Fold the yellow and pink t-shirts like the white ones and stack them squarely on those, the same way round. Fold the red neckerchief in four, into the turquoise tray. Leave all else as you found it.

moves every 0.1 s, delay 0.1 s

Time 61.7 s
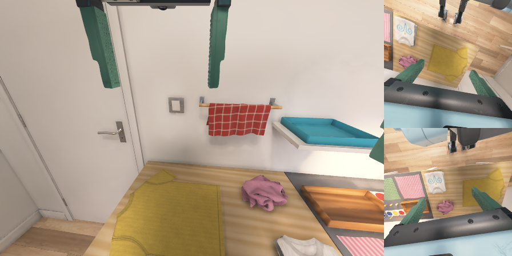C523 R557519275500600499400500500110e614487229 L492505293499600500400499500110e429488268 E500523

hold
B501502499
B503506497
B506512494
B510519492
B513524489
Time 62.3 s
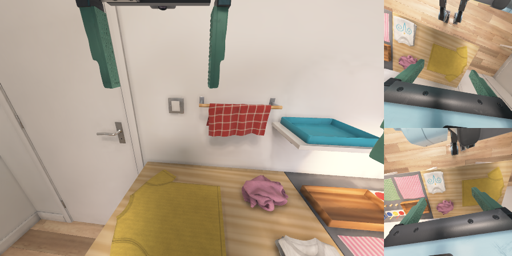C523 R557519275500600500400500500110e614487229 L492505293499600500400499500110e429488268 E500523

B515528487
B517532485
B518534485
B519535484
B519534484
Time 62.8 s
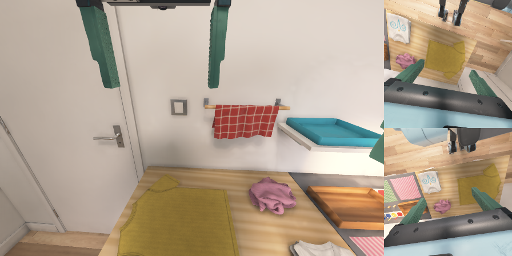C523 R557519275500600499400500500110e614487229 L492505293499600500400499500110e429488268 E500523

B518534484
B517531486
B515527487
B512523489
B509519491
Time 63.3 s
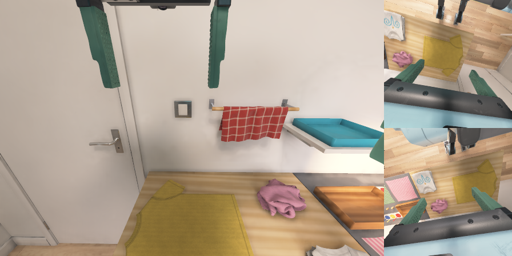C523 R557519275501600499400501500110e615487228 L492505293500600500400500500110e430488267 E500523

B507513494
B504506497
hold
hold
hold
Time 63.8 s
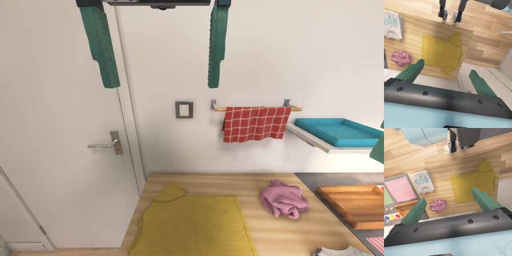C523 R557519275500600499400500500110e614487229 L492505293499600500400499500110e428488268 E500523

hold
hold
hold
hold
hold
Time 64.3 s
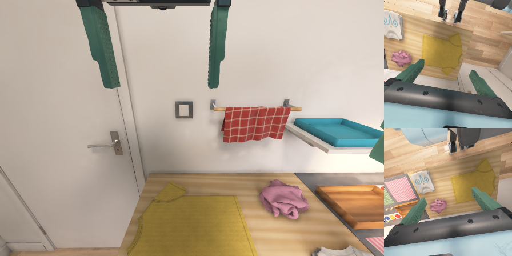C523 R557519275500600499400500500110e614487229 L492505293499600500400499500110e429488268 E500523

hold
hold
E500505
E500516
E500523
E500519
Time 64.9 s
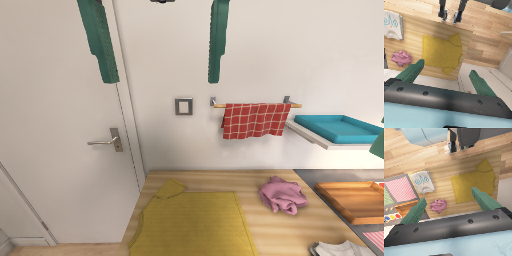C526 R557518275500600499400500500110e614486229 L492504293499600500400499500110e429486269 E500526

hold
hold
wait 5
L501500500
L502501500499500499500
L505503499499499497500
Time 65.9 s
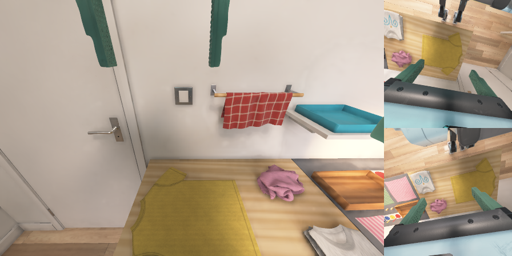C528 R557517275500600499400500500110e614485229 L492503294499600500400499500110e429486269 E500528

L507505499498499496500
L510506499497499494500
L513507498496499493500
L516507497495498492500e497503503
L518508496494497490500e496503503
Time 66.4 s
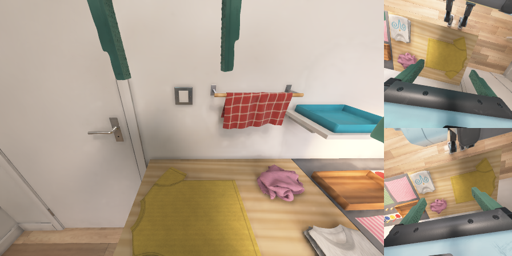C528 R557517275500600499400500500110e614485229 L496506293508600495400508499110e428488271 E500528

L519508495493496489500e495506506
L521508494492496488500e495509508
L523507493490495487500e495508508
L525506491488494486500e494509509
L526503490487493486500e494510509
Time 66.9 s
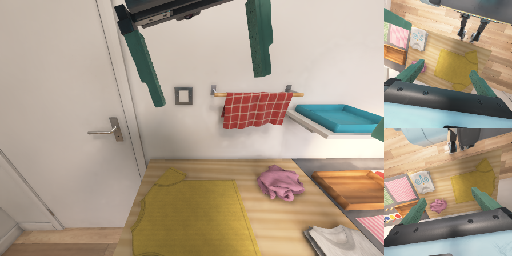C528 R557517275500600499400500500110e614485229 L509510289531593481405529487110e425492275 E500528

L527502490485492485500e493512510
L527499490483490485500e492513510
L526496490480489485500e492513510
L526493491478489485500e492514510
L525491494477487485500e491516510
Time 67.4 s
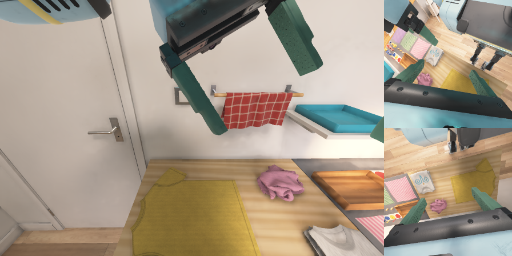C528 R557517275500600499400500500110e614485229 L522511284557574465418544462110e422497279 E500528

L523489496474486486500e491516510
L521487500472485486500
L519484504470484487500
L517485509468484488500
L515486514466484490500e491518508
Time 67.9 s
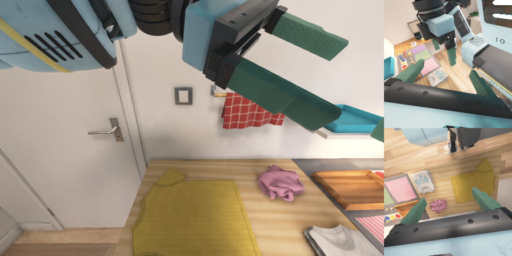C528 R557517275500600499400500500110e614485229 L535503284584532457448529420110e417508286 E500528

L511489521465483491500e491517507
L508493526464482492500
L505498530462482493500
L502505535461482494500
L499512537461481496500
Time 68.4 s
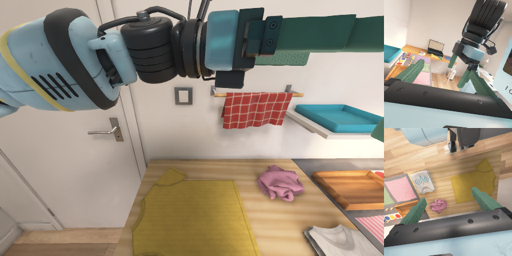C528 R557517275500600499400500500110e614485229 L540500297598495479478472406110e412519290 E500528

L496520539460481498500
L493528538460481498500
L490537537461481499500
L487545534461481501500
L485551530461481503500e492520502
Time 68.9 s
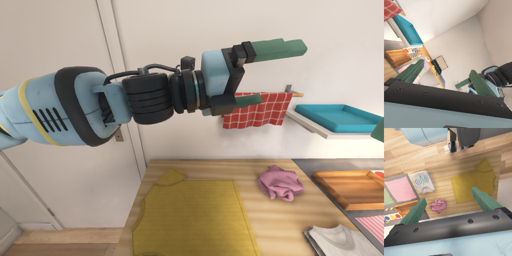C528 R557517275500600499400500500110e614485229 L537512315598490517502419442110e407528292 E500528

L482557523462481504500e492522502
L479563516463482505500
L477566510464482506500
L475568502464481507500e493520500
L473569493465482509500e494522500
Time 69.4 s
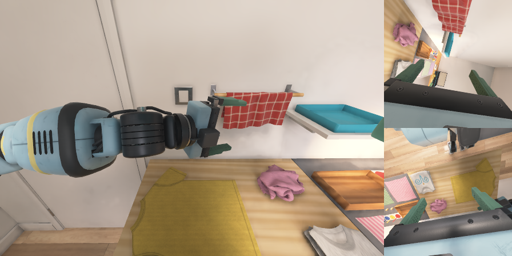C528 R557517275500600499400500500110e614485229 L527543326586522547518402513110e403538292 E500528

L471568486467483510500e494520499
L469566479469483511500e496518499
L468561473471484512500e495518498
L467556470473485513500e495517498
L466550467475486513500e496516497
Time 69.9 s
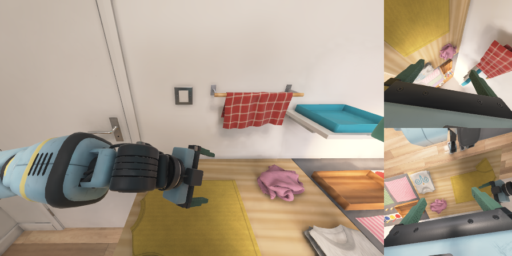C528 R557517275500600500400500500110e614485229 L509582316559568543518437575110e399552291 E500528

L466545465477487514500e496516498
L467536466480488514500e497513498
L468532466482490514500e497513497
L469526468485491514500e497512497
L470521470487492513500e498511497
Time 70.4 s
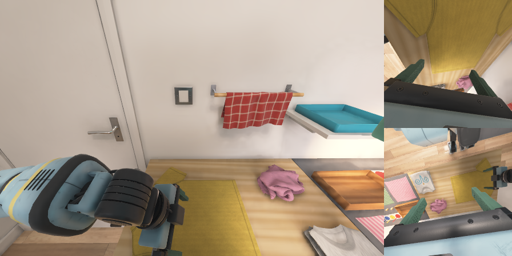C528 R557517275500600500400500500110e614485229 L491603297531593522510474596110e396560289 E500528

L473517472488494512500e498510498
L476513475490495511500e499508498
L478510478492496510500e499507498
L481507482493496509500e499506498
L484506485494497508500e500505499
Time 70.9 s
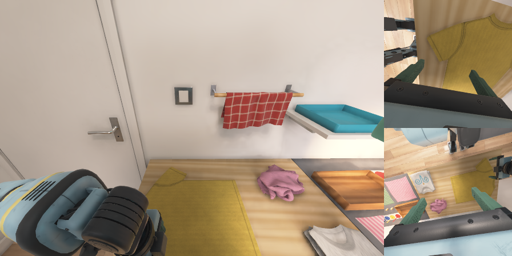C528 R557517275500600499400500500110e614485229 L478610284511599507503492600110e395563288 E500528

L487504488496498506500e500504499
L491503491497499504500e499504499
L494502495498499503500
hold
hold
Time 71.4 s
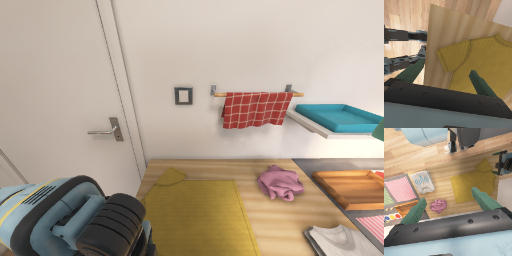C528 R557517275500600499400500500110e614485229 L472612278500600500500500600110e395566287 E500528

hold
hold
R499500500500501501500
R499501500500502503500
R498502501500504506500
R497502501500506508500e506503494
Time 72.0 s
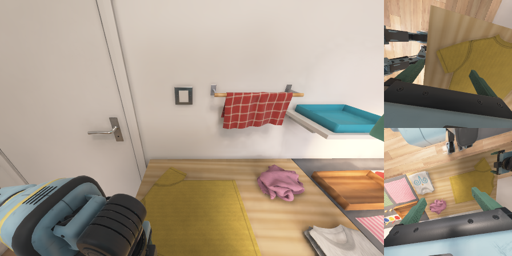C528 R557517275497600499400497502110e614486229 L472613278500600500500500600110e395566287 E500528

R496502501500508510500
R495501502499509512500e509506492 L500500499
R494501503499510514500e510508492
R492500504499512516500e512510491
R492499504498514519500e514512490
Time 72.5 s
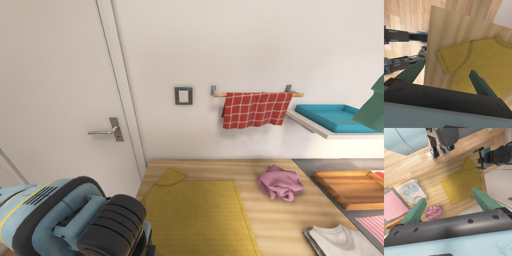C528 R553518277472596501406473521110e620490224 L472613278500600500500500600110e395566287 E500528

R492496505497516521500e515514489
R491493507495517523500e516516490
R491491509494518525500e516518490
R492488511493519527500e517520489
R495484513491520530500e518523490
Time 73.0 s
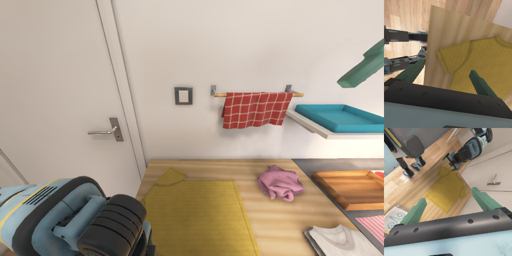C528 R549514281435575509438441552110e629499219 L472613278500600500500500600110e395566287 E500528

R498481515488520532500e518525491
R501479518486520533500e517526493
R504477521484520535500e517529494
R509476523481520537500e517531495
R515478526478519538500e516533497
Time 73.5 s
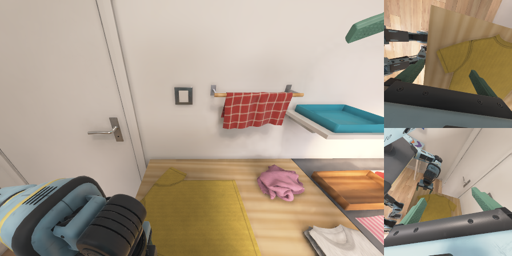C528 R550502292407528526505442582110e638513215 L472613278500600500500500600110e395566287 E500528

R520481529476517539500e515534500
R524486532474516540500e513535502
R527492535471515540500
R528501537469512540500
R528509538467510540500
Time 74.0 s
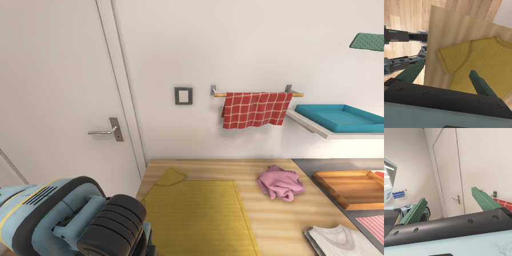C528 R561497307415483549549503587110e644528216 L472613278500600500500500600110e395566287 E500528

R525520539465509539500
R519530539463507538500
R512541537462505536500
R503551534461504534500e500533523
R493557529460503532500e497530525
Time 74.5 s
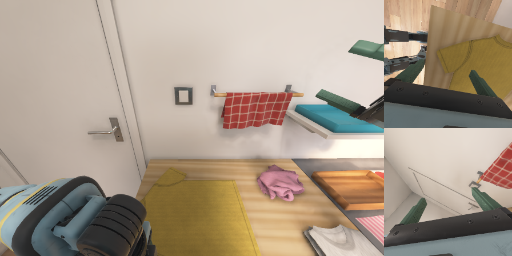C528 R571516329443477579522588542110e646550226 L472613278500600500500500600110e395566287 E500528

R484562523460502528500e496527525
R480568517460503523500e494524525
R479570512461504517500e492520526
R479570508462504512500e491516526
R480569502464504506500e490513526
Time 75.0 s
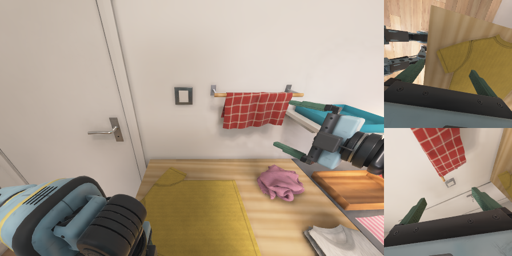C528 R562548337451513586485596477110e643561237 L472613278500600500500500600110e395566287 E500528

R479567495466503502500e489511526
R478565487467503499500e489509526
R479560481468502497500e488506526
R481555475470501494500e488504525
R484549471472500492500e487502524
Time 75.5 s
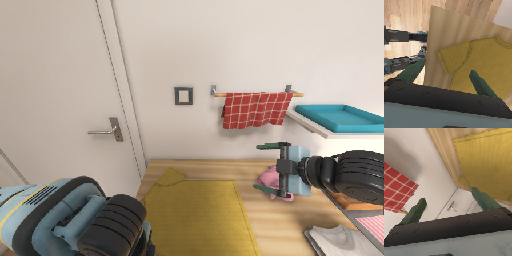C528 R550585329456565562482561423110e636567254 L472613278500600500500500600110e395566287 E500528

R487543469475499490500e488501522
R491537468477499489500e487500521
R495532468479499488500e488499520
R498526469481498488500e488498518
R501522471483498487500e489498517
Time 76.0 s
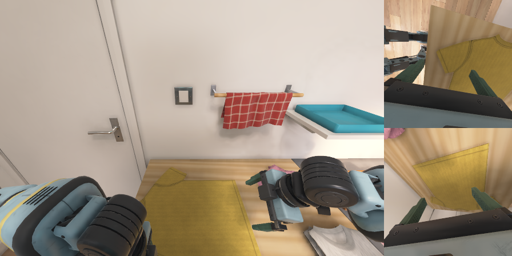C528 R546605312472592528492527404110e630567264 L472613278500600500500500600110e395566287 E500528

R504517473486499487500e490496515
R505514476488499488500e491497513
R505510479489498490500e492497511
R506508483491498491500e493497509
R506506486493499492500e493497508
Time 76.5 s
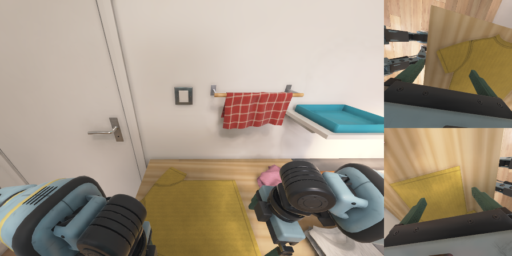C528 R548611300491599507498507400110e625565271 L472613278500600500500500600110e395566287 E500528

R505504489494499493500e494497507
R504502492496499495500
R502501495498499497500
R501501498499500498500
hold
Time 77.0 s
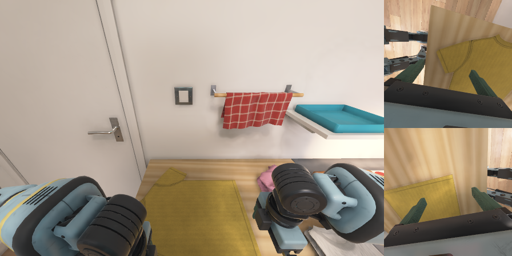C528 R550613296500600500500500400110e624565273 L472613278500600500500500600110e395566287 E500528

hold
E500503
E500519
E500548
E500577
E500592
